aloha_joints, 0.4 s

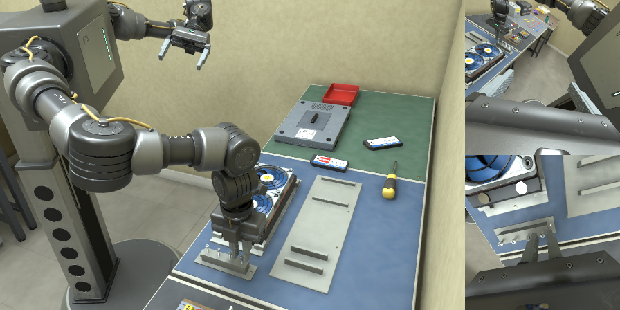R joints 84 54 -100 87 -75 -3 -123, 515 -449 52, 0 0 -100, 91 -42 0, 18. L joints 58 40 -34 133 -64 27 -84, 349 70 336, -28 -88 -38, -95 20 24, 110. Torso joints 755. Base. Camera 553 -1069 717, -5 84 -54, 100 2 -7
[1.007, 0.703, -0.593, 2.317, -1.125, 0.477, -1.461, 1.00, 1.461, 0.948, -1.745, 1.521, -1.304, -0.054, -2.141, 0.16, 0.755, 0.000, 0.000, 0.000]

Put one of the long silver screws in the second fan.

[1.004, 0.704, -0.593, 2.317, -1.125, 0.476, -1.464, 1.00, 1.471, 0.948, -1.752, 1.525, -1.306, -0.049, -2.137, 0.00, 0.756, 0.000, 0.000, 0.000]
